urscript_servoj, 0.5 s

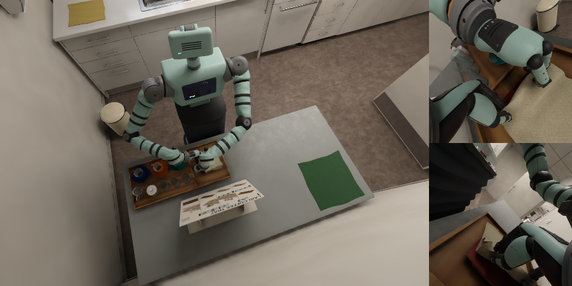R joints 22 50 -40 113 106 -64 -37, 336 -112 888, 0 25 -97, -1 97 25, 0, tips 12 28 105, 18 40 105, 4 40 105. L joints 67 4 -65 64 91 -84 2, 426 -113 887, -1 33 -94, -1 94 33, 0, tips 12 -26 105, 18 -38 104, 3 -39 105. Torso joints 321. Base. Camera 769 -130 2066, -38 11 -92, 31 95 -2
servoj([0.3854, 0.8699, -0.7036, 1.9643, 1.8483, -1.1103, -0.6491]) # right
rq_move(255) # right
set_thumb([0.012, 0.028, 0.105]) # right
set_index([0.018, 0.040, 0.105]) # right
set_middle([0.004, 0.040, 0.105]) # right
servoj([1.1760, 0.0758, -1.1378, 1.1184, 1.5893, -1.4745, 0.0369]) # left
rq_move(255) # left
set_thumb([0.012, -0.026, 0.105]) # left
set_index([0.018, -0.038, 0.104]) # left
set_middle([0.003, -0.039, 0.105]) # left
set_torso([0.321])
set_base([0.000, 0.000, 0.0000])

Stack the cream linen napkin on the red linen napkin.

servoj([0.3691, 0.8736, -0.6945, 1.9486, 1.8728, -1.1084, -0.6878]) # right
set_thumb([0.016, 0.057, 0.092]) # right
set_index([0.015, 0.022, 0.094]) # right
set_middle([0.004, 0.030, 0.099]) # right
servoj([1.1807, 0.0499, -1.1417, 1.0763, 1.5835, -1.4688, 0.0231]) # left
set_thumb([0.016, -0.056, 0.092]) # left
set_index([0.015, -0.022, 0.095]) # left
set_middle([0.005, -0.029, 0.100]) # left
set_base([0.000, 0.000, -0.0002])
